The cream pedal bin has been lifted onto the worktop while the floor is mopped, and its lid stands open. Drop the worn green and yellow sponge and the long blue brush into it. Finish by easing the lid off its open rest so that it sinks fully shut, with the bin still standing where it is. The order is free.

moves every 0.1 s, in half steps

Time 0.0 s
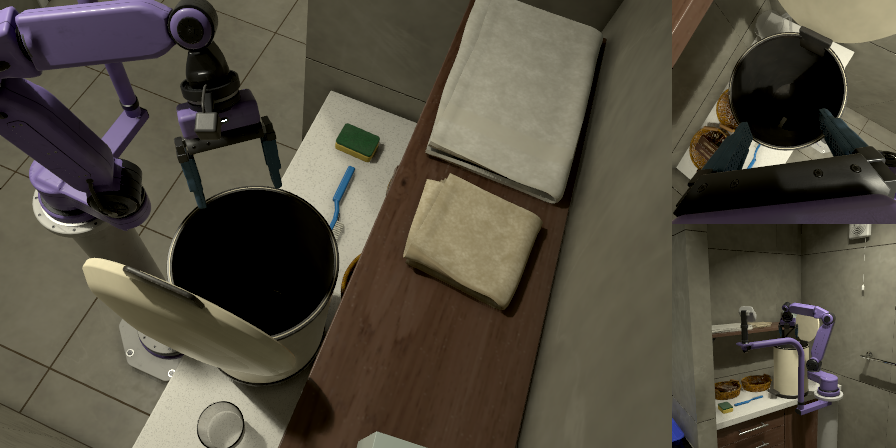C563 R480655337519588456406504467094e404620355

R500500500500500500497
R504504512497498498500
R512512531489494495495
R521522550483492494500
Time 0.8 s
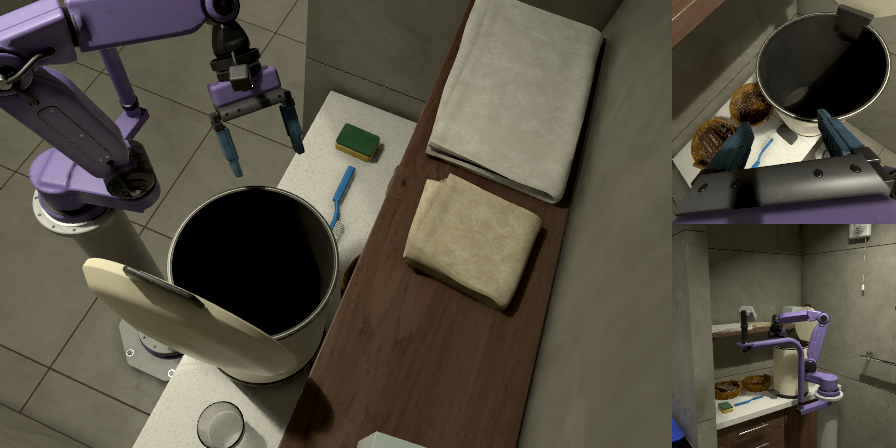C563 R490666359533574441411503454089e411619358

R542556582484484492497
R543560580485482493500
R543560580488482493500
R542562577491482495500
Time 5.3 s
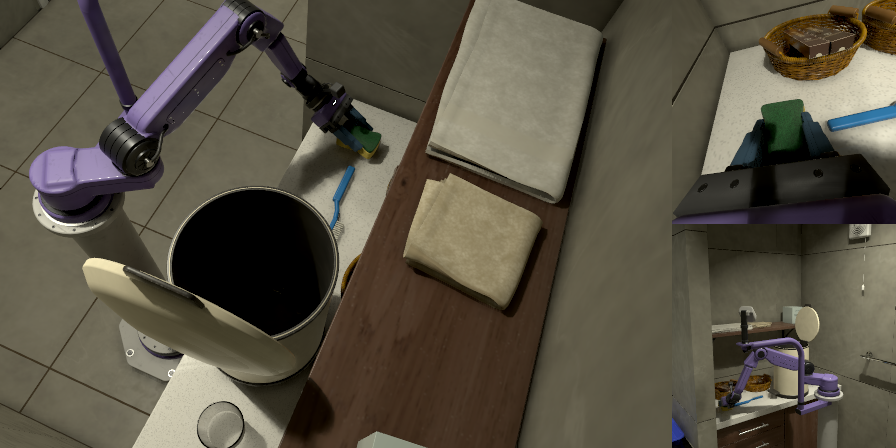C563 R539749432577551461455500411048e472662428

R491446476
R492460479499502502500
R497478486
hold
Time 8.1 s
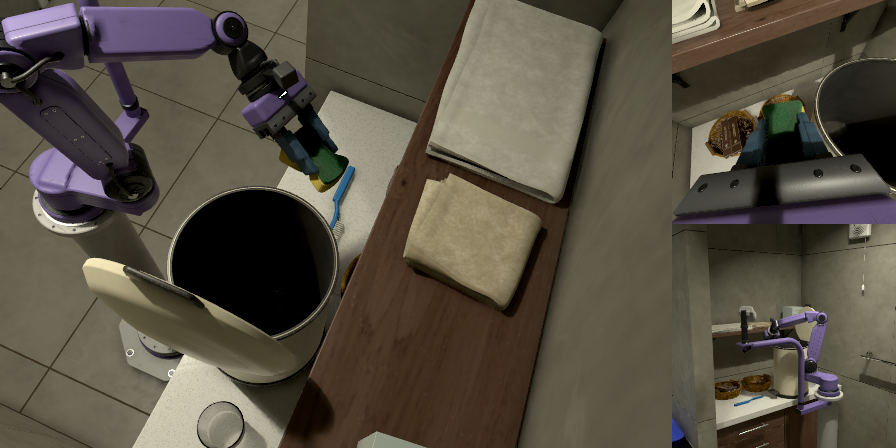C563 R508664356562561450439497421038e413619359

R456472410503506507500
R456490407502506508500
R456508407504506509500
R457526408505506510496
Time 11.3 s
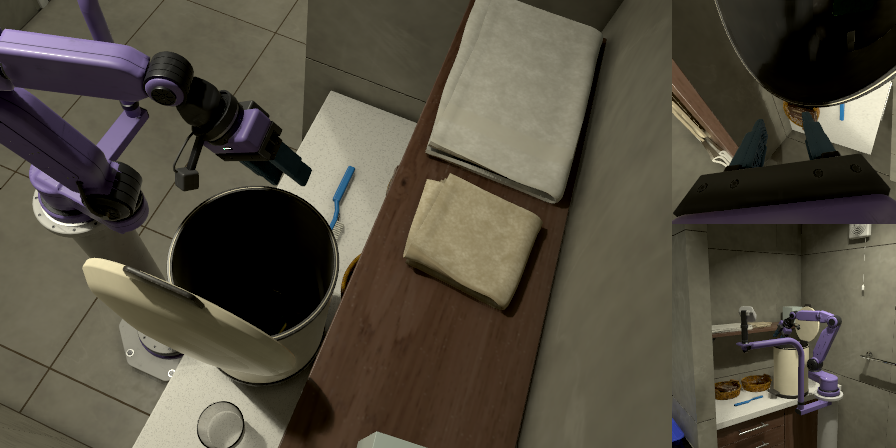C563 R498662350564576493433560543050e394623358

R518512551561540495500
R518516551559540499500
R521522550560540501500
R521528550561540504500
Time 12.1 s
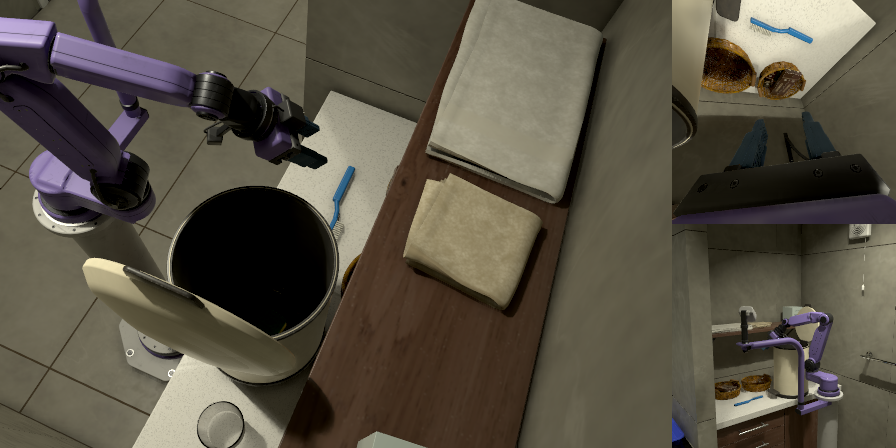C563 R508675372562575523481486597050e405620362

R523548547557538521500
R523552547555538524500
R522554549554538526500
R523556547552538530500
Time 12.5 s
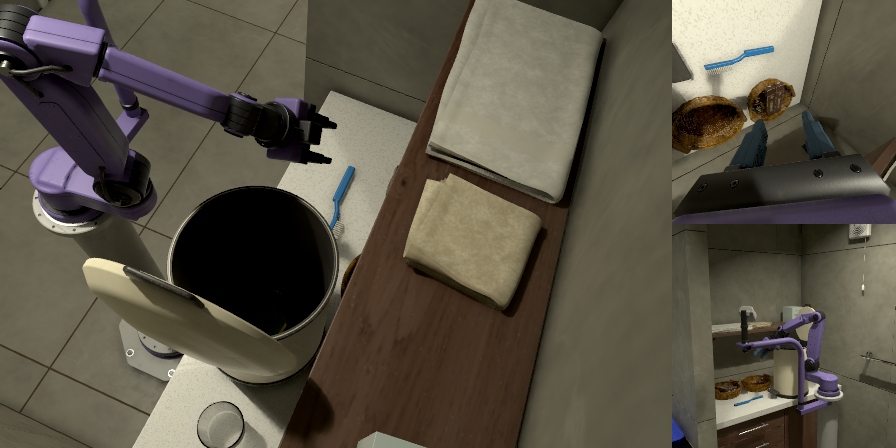C563 R513686382557573537516446583050e417618363

R524560545552538534500
R522560544551538536500
R521562543550538537500
R522564541548538541500
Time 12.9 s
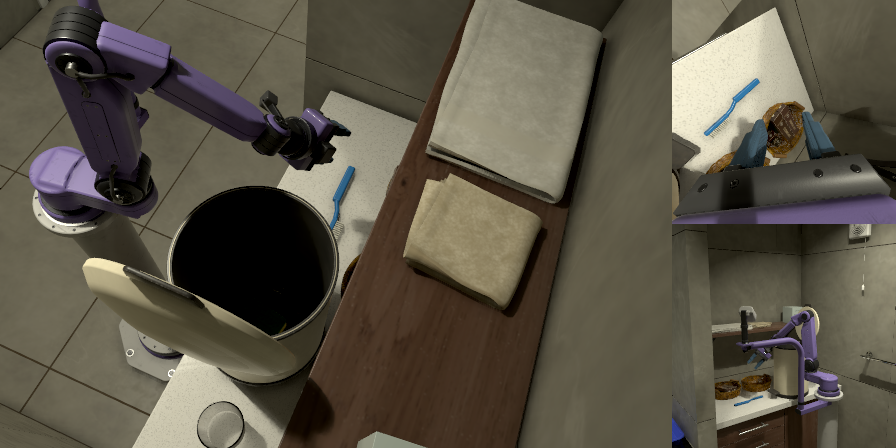C563 R518700392549572549554431548050e434617364

R521566539545538541500
R520566536544538543500
R521570531542538547500
R519572530542538547500
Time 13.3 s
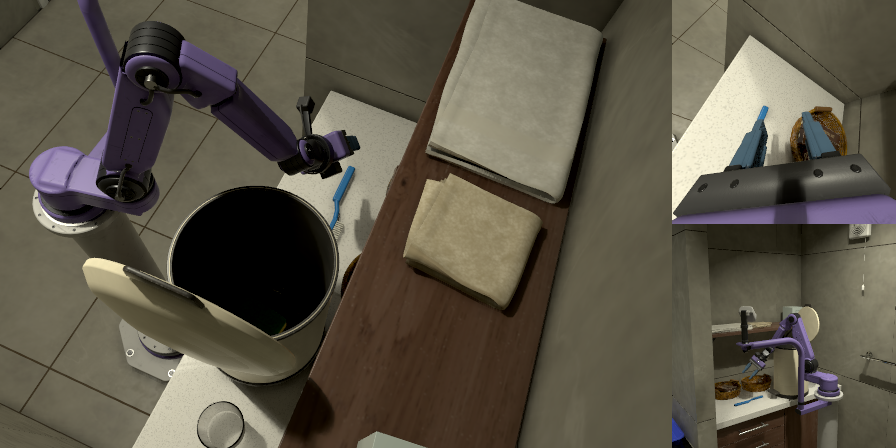C563 R523716400540569560584446506050e455623365

R517574527541536548500
R516576519541536548500
R512572514537532543500
R511564509532528540500
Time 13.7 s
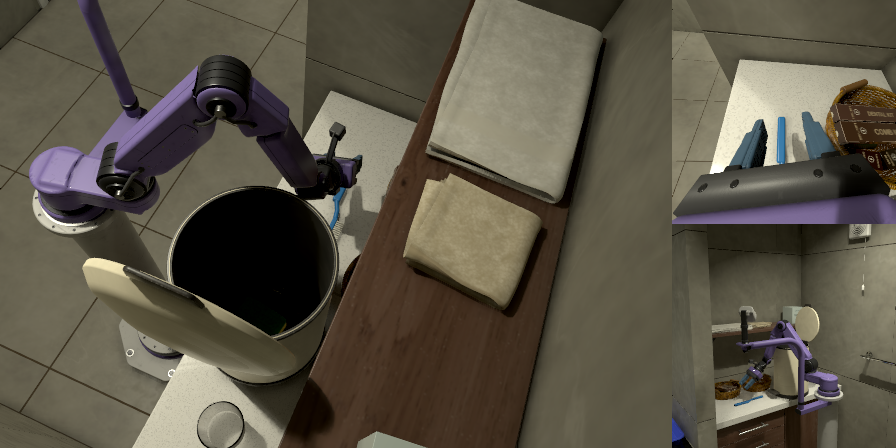C563 R526732404533563570594482472050e474634365

R509552505525522532500
R506540501519516523500
R503522499511508513500
hold
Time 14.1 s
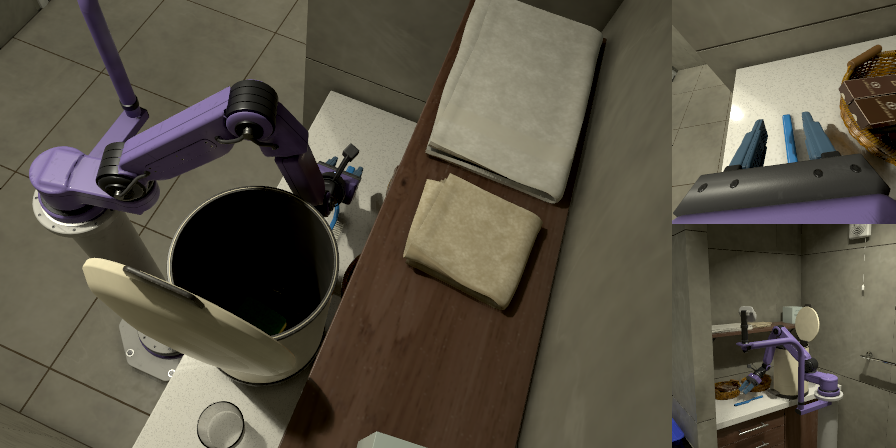C563 R527739405531559575592501461050e483643363

hold
hold
R501518505
R504538512
R504556516
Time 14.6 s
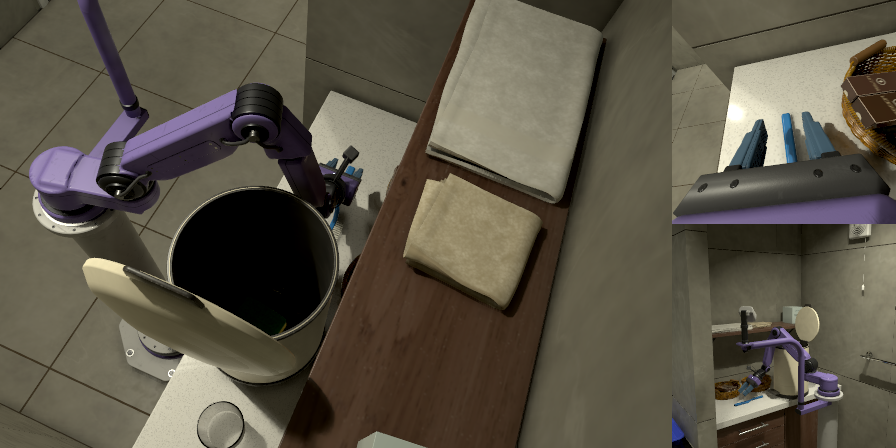C563 R527743406531559575592500461050e486646364

R504564516500502500500
R505554510
R502538504
R500524500
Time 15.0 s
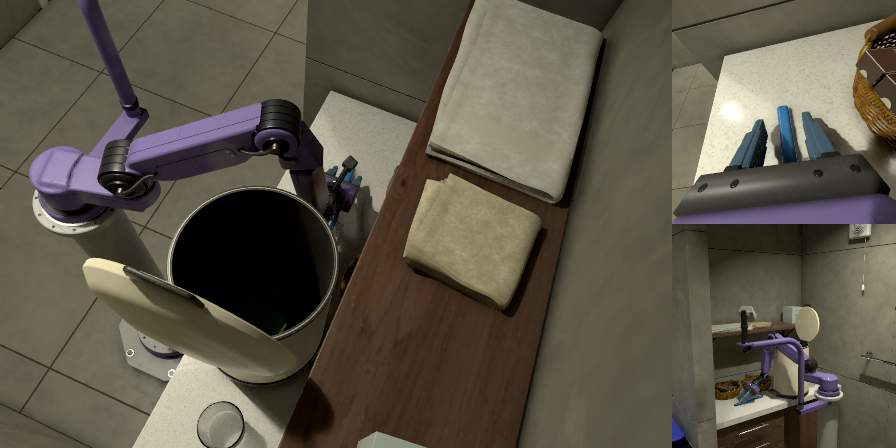C563 R528755408532559574592500461050e492656366

R500514500
R500506500
hold
hold
R500500500500500500460
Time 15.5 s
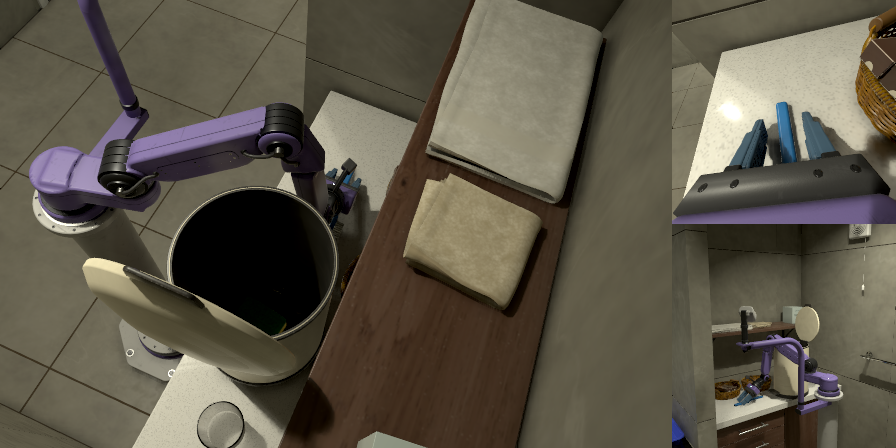C563 R528756408532559574592500461050e493658366

R500500500500500500460
R500500500500500500460
R500500500500500500460
R500500500500500500482
hold
R500498500
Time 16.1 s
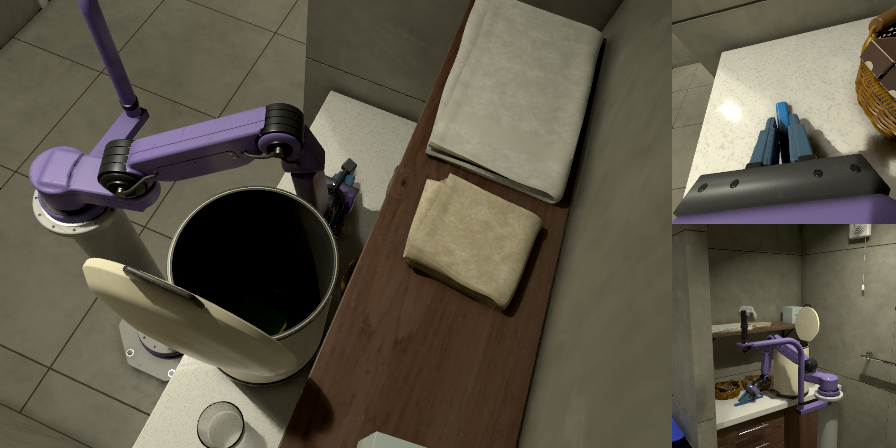C563 R528756408532559574592500461018e493658366

R500486500
R500472500
R501452498498498499500
R500440496498496499500
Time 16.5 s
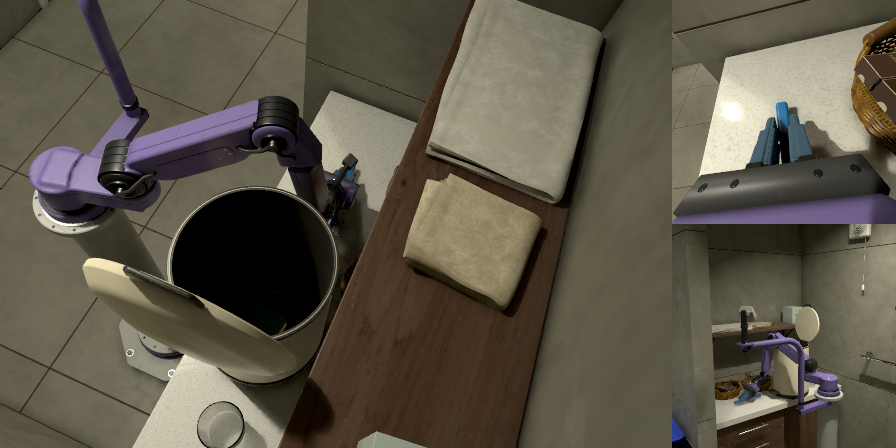C563 R528750408532559574592500461018e490652366

R500444496498496499500
R502456497
R502476497498498499500
hold
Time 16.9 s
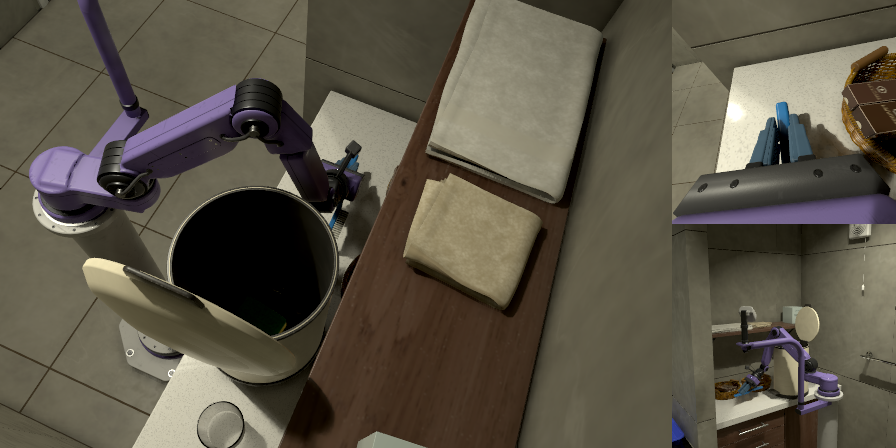C563 R528741407530560574593499463018e484645366

hold
R500500500
R500496500
R500476496500498500500
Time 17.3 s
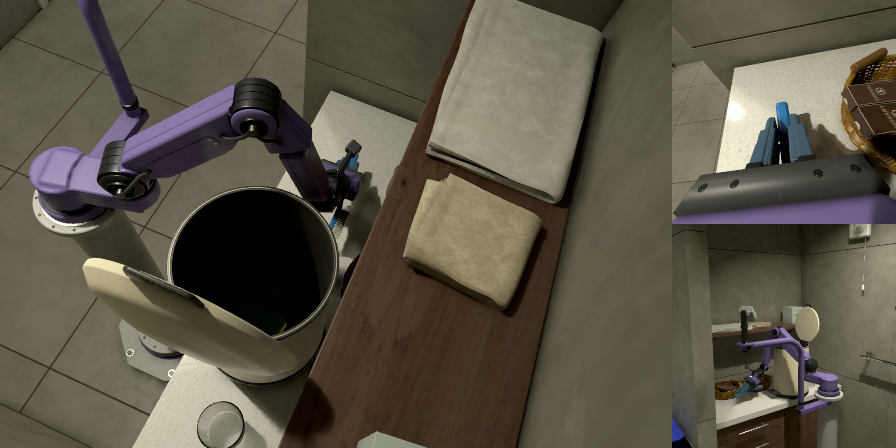C563 R529740407530560574593498463018e484644366

R501454494498496499500
R503432490495494497500
R503416488495492497500
R503404483495490497500
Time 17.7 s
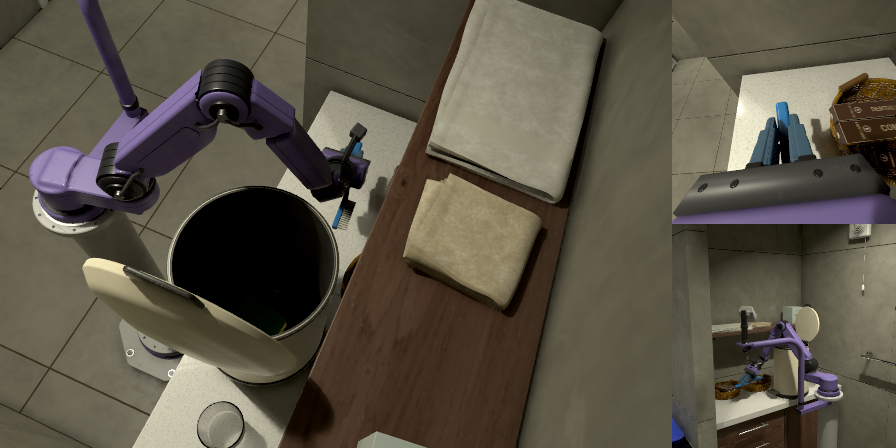C563 R529724405528562573595495468018e475635364

R503398480493490496500
R500396477491490495500
R498398473491490495500
R495400466493492496500
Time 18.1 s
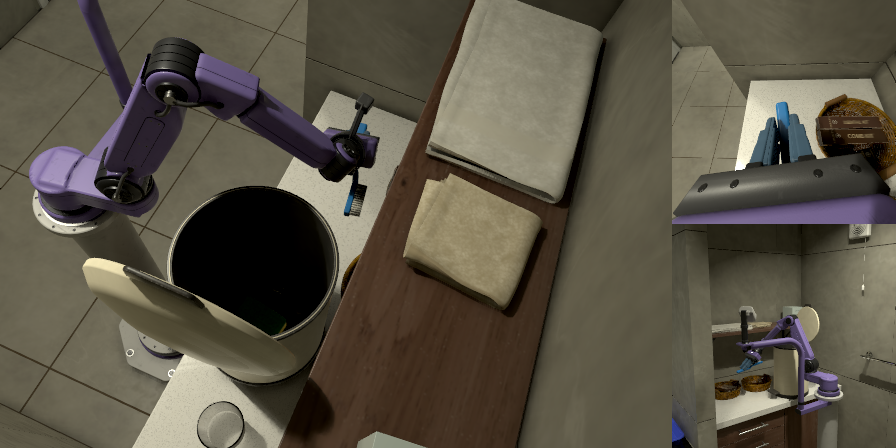C563 R529701399525566571596490476018e461626362

R492402460493492496500
R484406453493492496500
R478412447493494496500
R472420438493496496500
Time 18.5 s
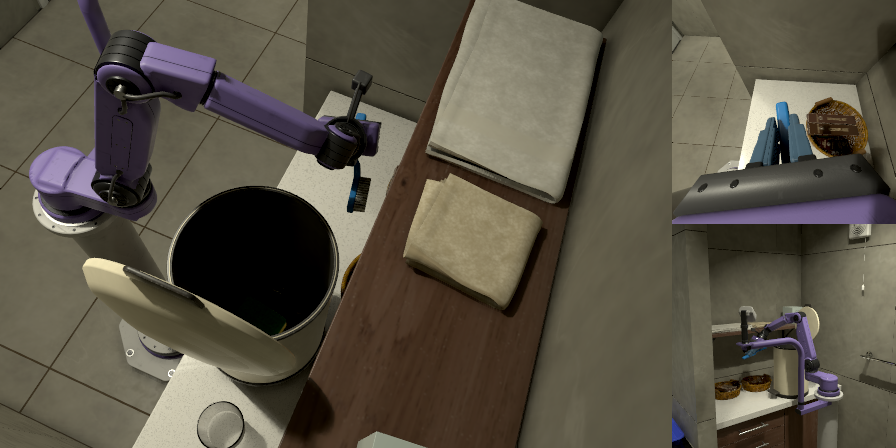C563 R525681388524569568597485481018e449621359

R466426433492498498500
R462432428492498498500
R459438426492498498500
R455444421492500498500
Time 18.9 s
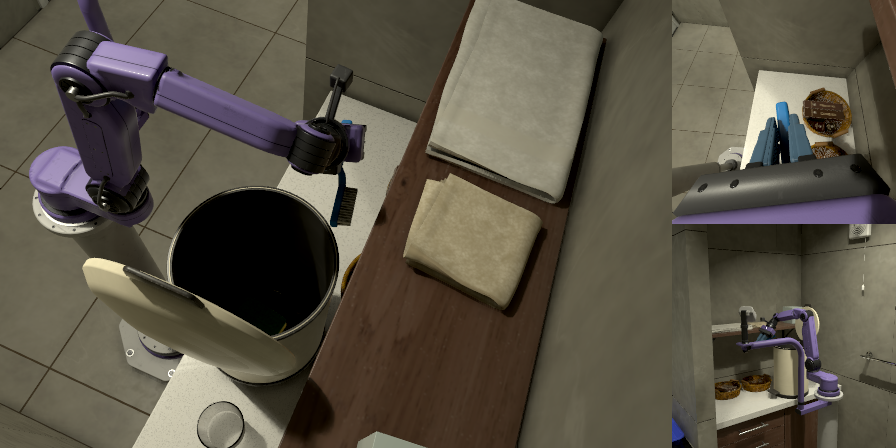C563 R516666371525573564597482483018e439618355

R452450417492500498500
R449458415490500497500
R444466415489502498500
R441478412487502499500
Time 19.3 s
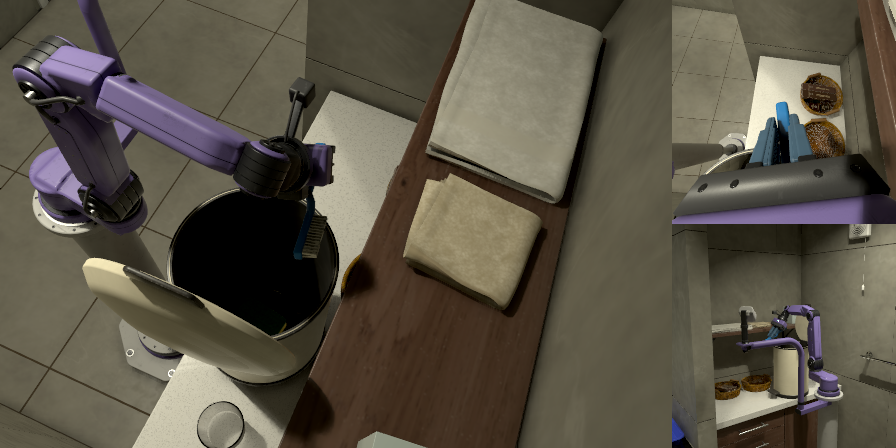C563 R504657352527577558596479483018e430617352

R439496411484502500500
R439526423478500501500
R441554436473500502500
R451580458470498503500
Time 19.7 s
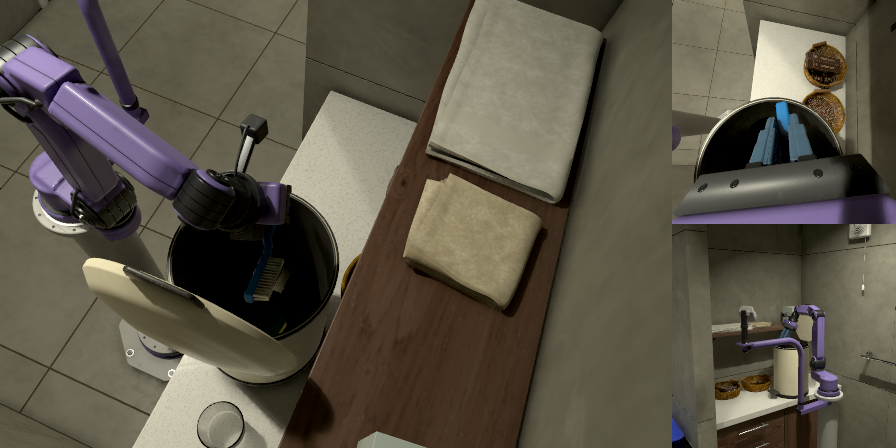C563 R491665336527586544596476486018e422617351

R463596480472496504500
R477598495476496504500
R486588503482498506500
R491568506488498504500
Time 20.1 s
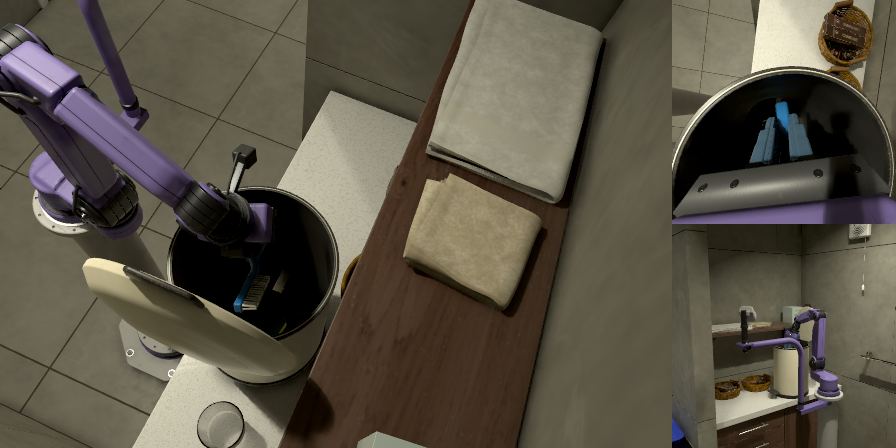C563 R487685336523592531597478492018e419617355

R494550506493498503532
R498532503496500502500
R500516500
R500506500
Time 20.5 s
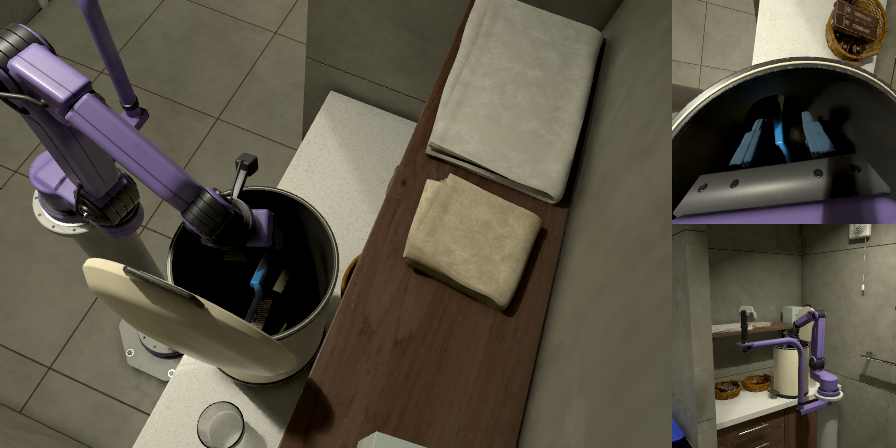C563 R486691336522593528598479493050e420617355

hold
R500500500
hold
hold
hold
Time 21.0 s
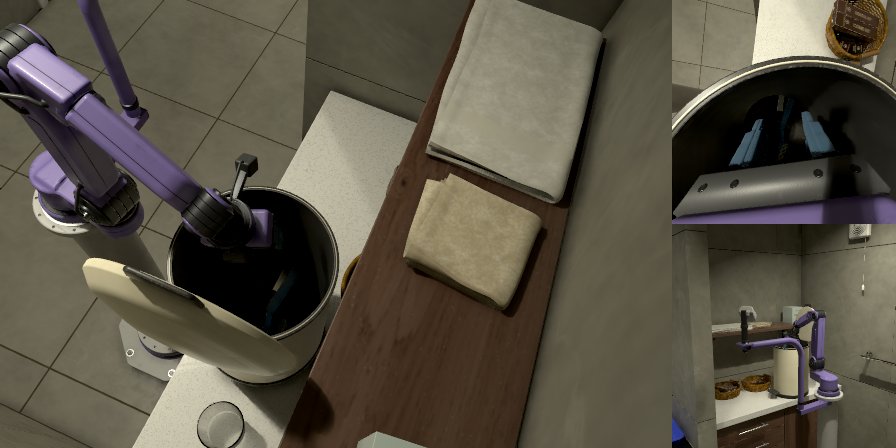C563 R486691336522593528598479493050e420617355

R497476501501504498500
R495450501505508496500
R489430503511514493500
R485420502517520492484
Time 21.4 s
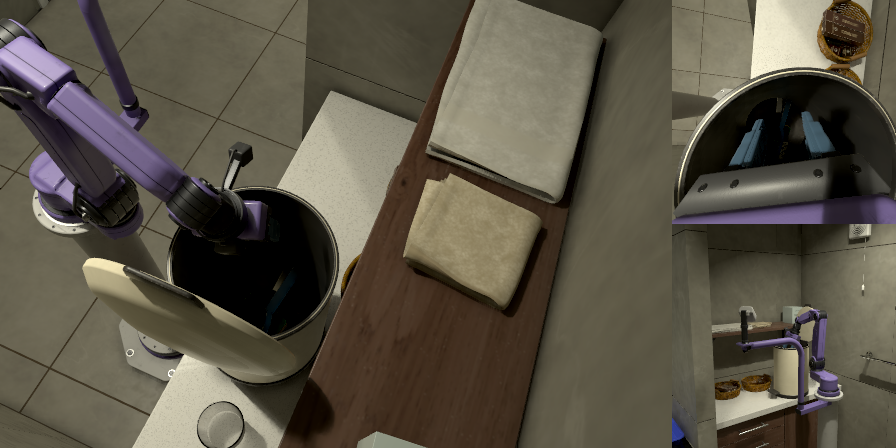C563 R485682337527591531596477486050e415617357

R480414502521524489500
R478414501522526487467
R478414498520528486500
R477416495521530485483e468508518
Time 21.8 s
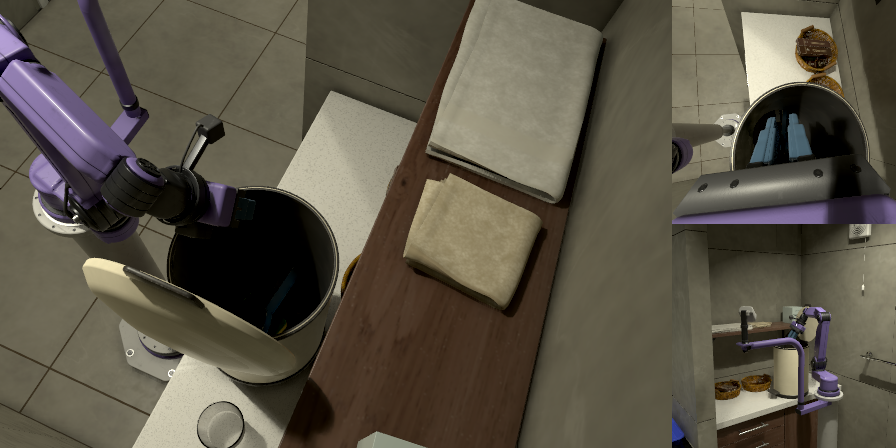C563 R480663336542583537589472464017e408619362

R476416490521530485500
R476414485518530485500
R473412479516530486500
R472410473514532485500
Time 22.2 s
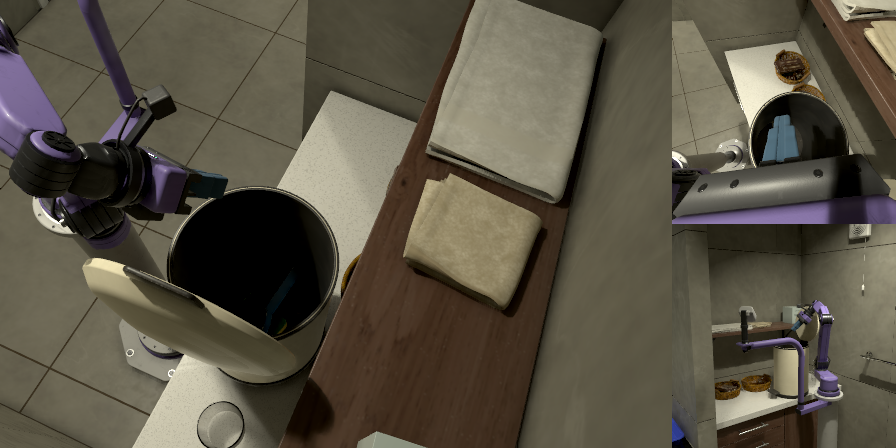C563 R474644333559572536574469441000e403621366

R472408462511534486500
R471408452509534489500
R468412441506534490500
R466418433503534490500
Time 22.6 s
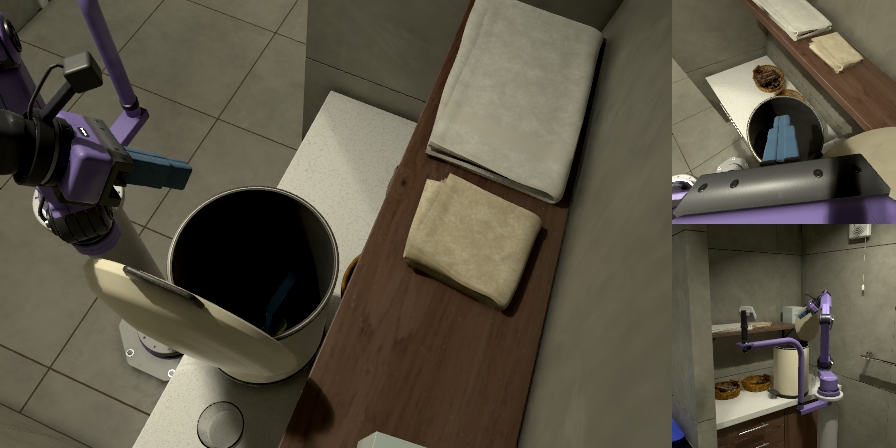C563 R467623323573564523554467422000e405620365

R465426423503532490500
R463436414504530493500
R464448405504530493500
R465460399504530493500
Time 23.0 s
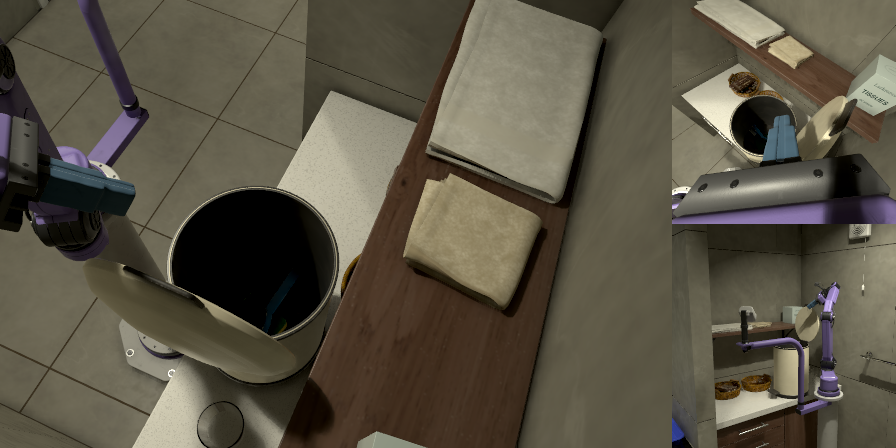C563 R459609305580560507532467411000e407618353

R468480394504528493500
R478500393507526493500
R498524407508522495500
R512544430507516500500
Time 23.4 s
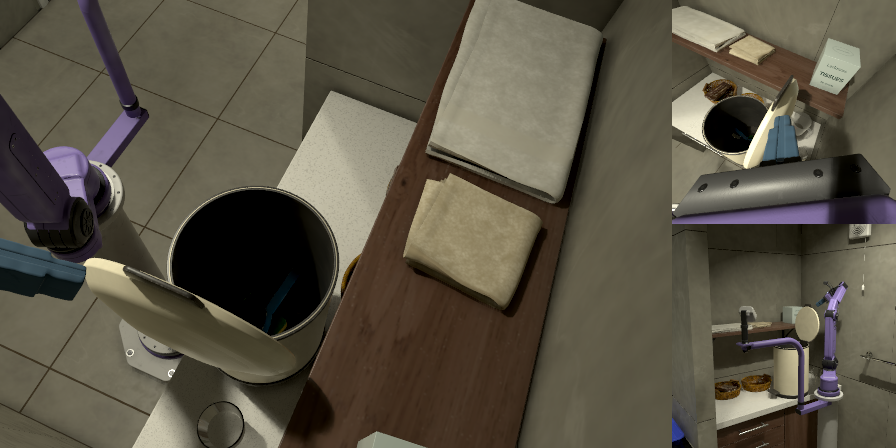C563 R455609284582557495514471405000e406617341

R525550463506510501500
R531544491503508502500
R527524517502504501500
R520504533
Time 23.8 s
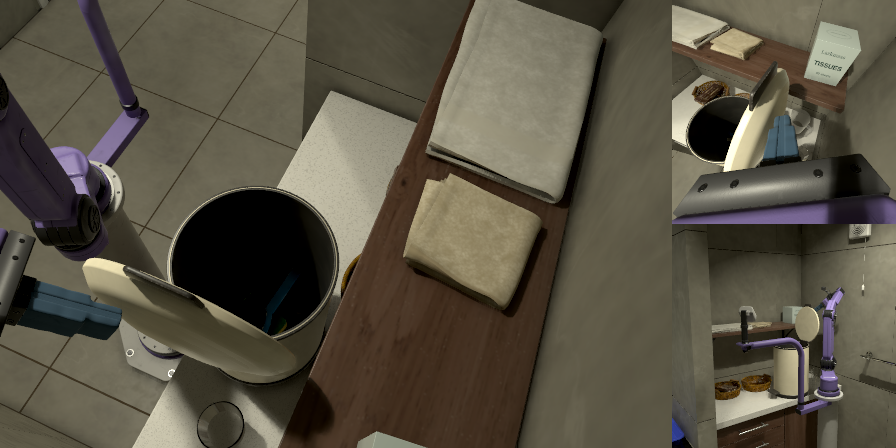C563 R461617281582557492509474404000e409617344

R517496538
R517496538
R517496538
R517498538
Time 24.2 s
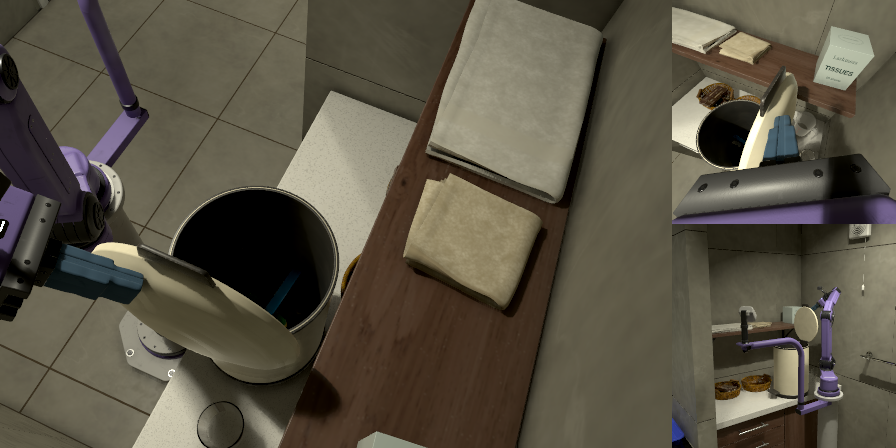C563 R464616289582557492508474404000e409618351

R518500539500498500500
R519500542
R518502544
R520504545
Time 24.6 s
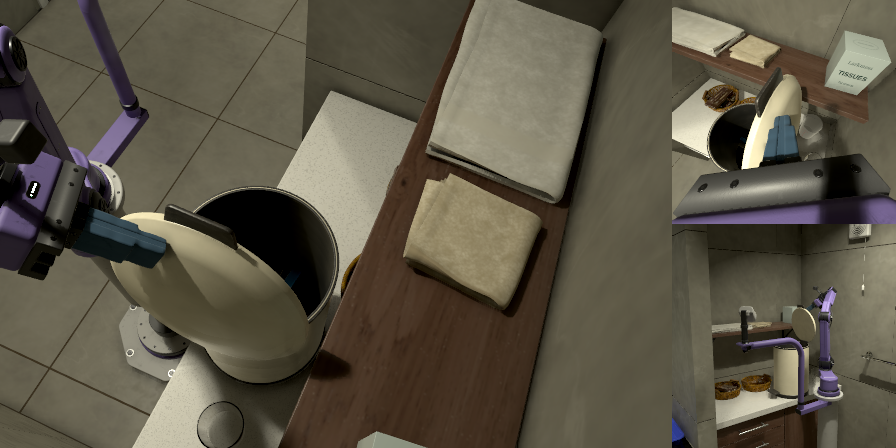C563 R468616298582557492509474404000e409619359

R520506547
R516504550500498500540
R500490549500498500540
R483476548500498500540
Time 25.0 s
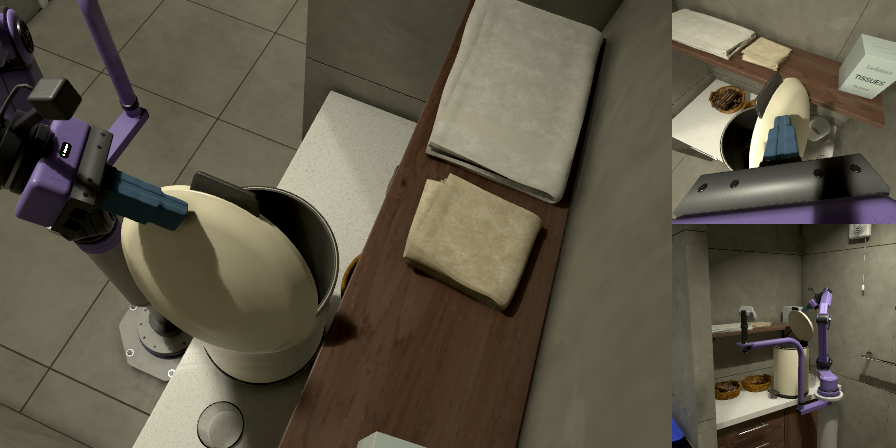C563 R471616309582557493510474404000e408621367

R474470538500500500540
R474472527502500501540
R484484514502500501540
R497494505500500500540
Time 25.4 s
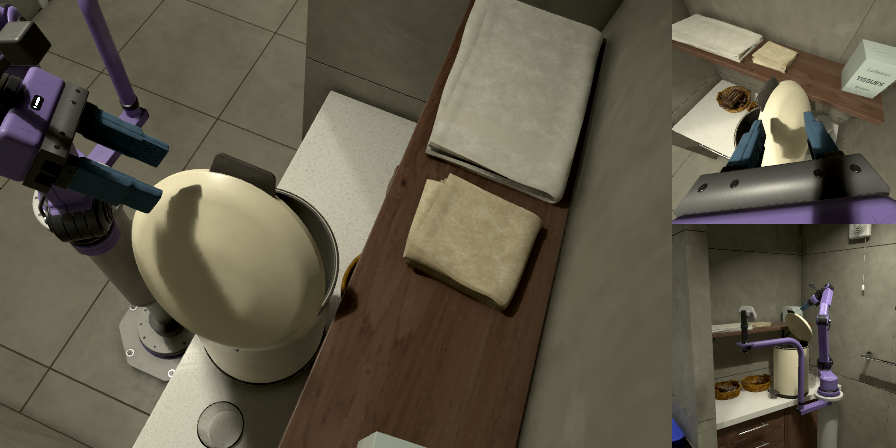C563 R466611315581558493510475404058e407622369

R500500500500500500536
R501500498
hold
hold
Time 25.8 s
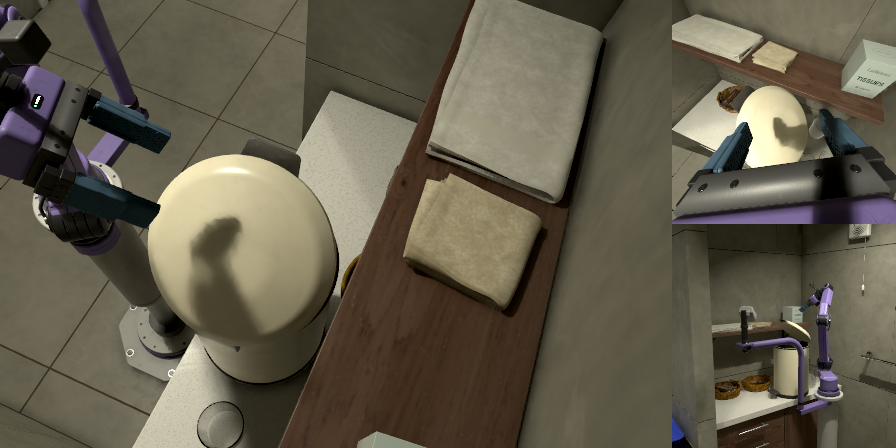C563 R466611315581558493510475404094e407622369

hold
hold
hold
hold
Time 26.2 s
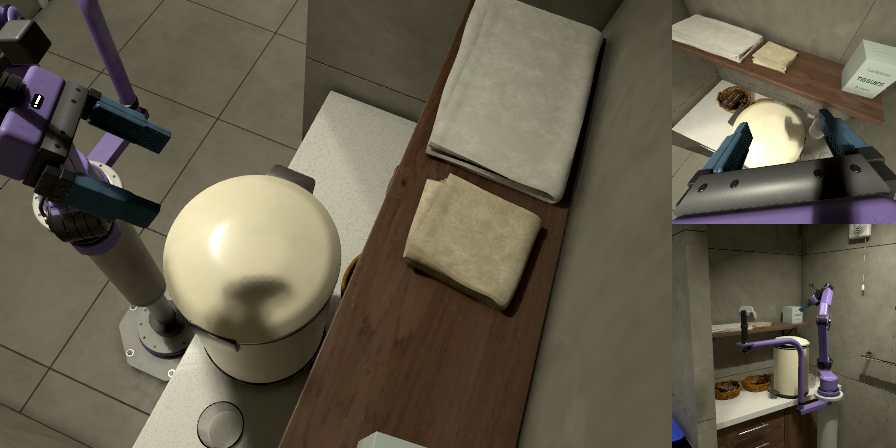C563 R466611315581558493510475404094e407622369

hold
hold
hold
hold
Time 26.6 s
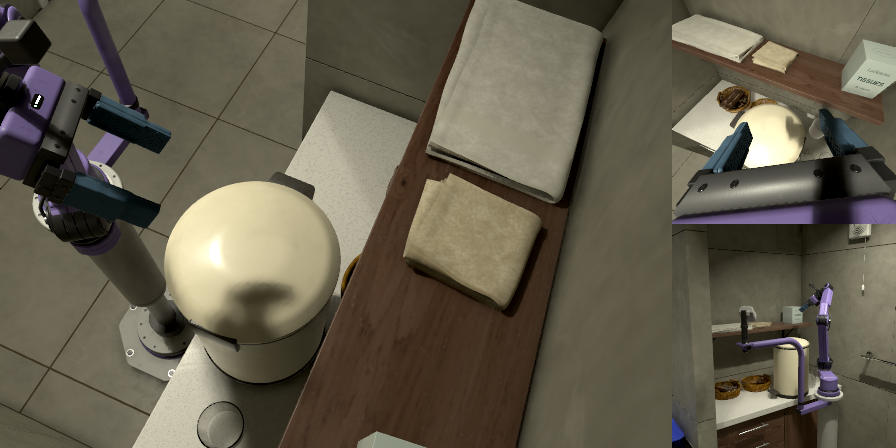C563 R466611315581558493510475404094e407622369

hold
hold
hold
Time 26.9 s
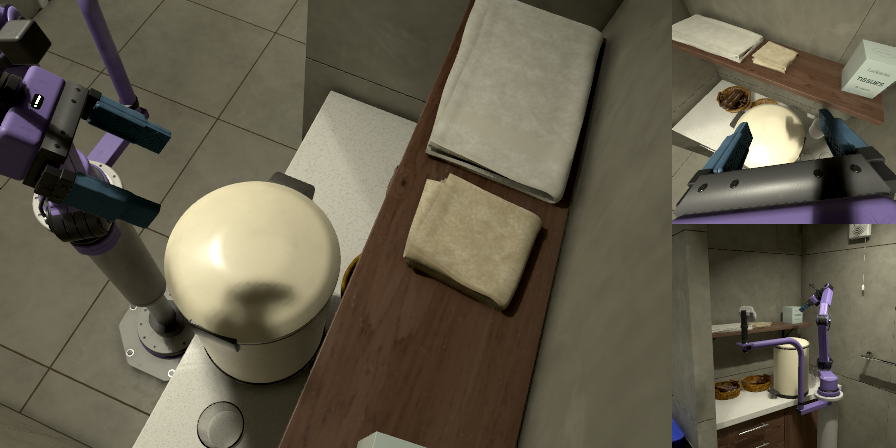C563 R466611315581558493510475404094e407622369

hold
hold
hold
hold
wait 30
done
